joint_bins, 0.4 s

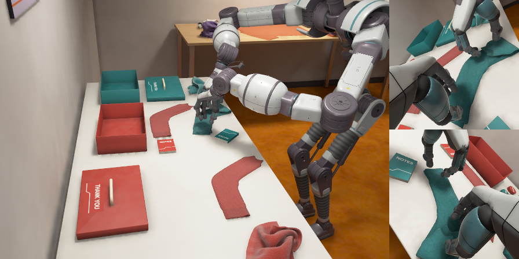R joints 99 53 -94 121 49 -66 60, 620 -135 61, -15 -5 -99, 95 28 -16, 50, tips 21 23 153, 30 93 155, 5 93 154. L joints 81 37 -65 97 75 -60 -18, 721 26 64, 0 -1 -100, -36 93 -1, 33, tips 21 -32 153, 30 -85 154, 6 -87 154. Torso joints 463. Base. Camera 1267 1401 789, -29 -83 -47, -95 32 2

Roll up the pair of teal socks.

124 126 127 124 132 128 126 128 128 125 128 128 131 128 128 131 128 125 120 126 117 124 133 124 63 128 127 128 128 130 128 128 129 128 128 128 128 128
